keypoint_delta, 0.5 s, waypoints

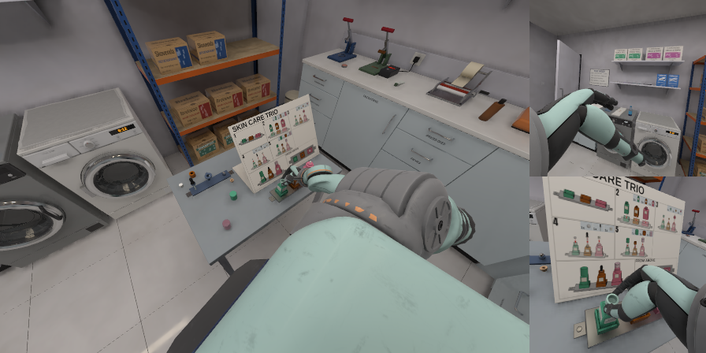R 78 567 434, -51 86 4, 9 1 100, 9, tips 13 24 104, 13 54 105, 6 37 57. L -517 186 -223, -9 46 88, 91 40 -12, 81, tips 13 10 103, 18 -89 104, 3 -89 105. Base. Head -49 51. Camera 657, 0 78 63, 100 0 0

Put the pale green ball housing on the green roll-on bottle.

R504504499494497498495497507t500497500i500502500m500500500 L499500501501500499501500499 B500500500 E500500
